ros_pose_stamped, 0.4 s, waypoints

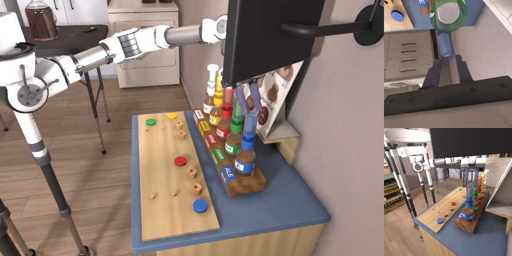R 852 -49 262, 25 -60 -76, 92 39 0, 31. Base. Camera 674 -652 606, 3 83 -56, 100 -3 1
pose: {position: {x: 0.8518, y: -0.0488, z: 0.2621}, orientation: {x: 0.520, y: 0.781, z: -0.189, w: 0.289}}
gripper: {position: 0.0312}
base: {forward: 0.0000, left: 0.0000, turn_left: 0.000}

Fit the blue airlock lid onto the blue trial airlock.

pose: {position: {x: 0.8216, y: -0.0500, z: 0.2865}, orientation: {x: 0.519, y: 0.783, z: -0.190, w: 0.285}}
gripper: {position: 0.0592}
